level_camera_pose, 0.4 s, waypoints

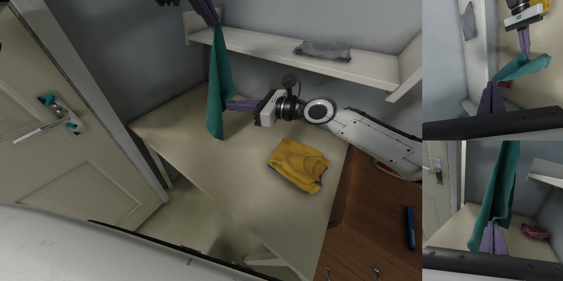R 70 295 428, -74 34 58, 59 -9 80, 2. L 0 61 450, 44 66 61, -34 75 -57, 1. Base. Head 14 49. Camera 1285, 0 75 66, 100 0 0
R517574357426534558559491580002 L500515363544566561466575443001 B500500500 E500500

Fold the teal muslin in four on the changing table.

R524566348433547557558486580000 L497515361547569555466572439000 E500499
